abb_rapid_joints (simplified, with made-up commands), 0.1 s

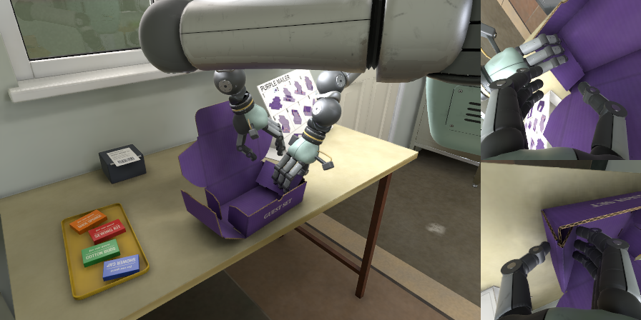R joints 79 37 -113 114 -41 -29 71, 465 -63 49, 26 30 -92, 7 94 33, 36, tips 0 -25 144, 23 32 146, 0 29 146, -23 26 146. L joints 86 21 -98 86 -64 16 18, 516 -17 157, -18 -38 -91, 71 59 -39, 57, tips 0 38 145, 23 -37 147, 0 -37 147, -23 -37 147. Torso joints 766. Base. Camera 35 621 544, 59 -66 -46, -75 -66 -2
T_ROB_R: MoveAbsJ [78.8,36.7,-113.3,113.9,-41.0,-28.7,70.8], v10, fine, tool0;
T_ROB_R: g_MoveTo 36.4;
T_ROB_R: Set_thumb [0.0,-25.4,143.8];
T_ROB_R: Set_index [23.0,31.6,146.3];
T_ROB_R: Set_middle [0.0,28.7,146.4];
T_ROB_R: Set_ring [-23.0,26.3,146.4];
T_ROB_L: MoveAbsJ [86.2,21.2,-98.3,86.0,-63.7,16.2,18.4], v10, fine, tool0;
T_ROB_L: g_MoveTo 57.2;
T_ROB_L: Set_thumb [0.0,38.1,144.9];
T_ROB_L: Set_index [23.0,-36.8,146.6];
T_ROB_L: Set_middle [0.0,-36.7,146.7];
T_ROB_L: Set_ring [-23.0,-36.7,146.6];
Set_torso [765.7];
Set_base [0.0,0.0,0.0];

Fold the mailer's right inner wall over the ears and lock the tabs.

T_ROB_R: MoveAbsJ [78.9,36.6,-113.2,113.8,-41.0,-28.2,70.2], v30, fine, tool0;
T_ROB_R: g_MoveTo 36.0;
T_ROB_R: Set_thumb [0.0,-24.8,142.8];
T_ROB_R: Set_index [23.0,31.2,146.0];
T_ROB_R: Set_middle [0.0,29.6,146.4];
T_ROB_R: Set_ring [-23.0,27.2,146.4];
T_ROB_L: MoveAbsJ [88.0,21.6,-100.1,87.2,-65.2,15.9,14.0], v150, fine, tool0;
T_ROB_L: g_MoveTo 62.0;
T_ROB_L: Set_thumb [0.0,41.7,144.9];
T_ROB_L: Set_index [23.0,-39.0,146.6];
T_ROB_L: Set_middle [0.0,-39.9,146.7];
T_ROB_L: Set_ring [-23.0,-39.8,146.6];
Set_base [0.0,0.1,0.0];
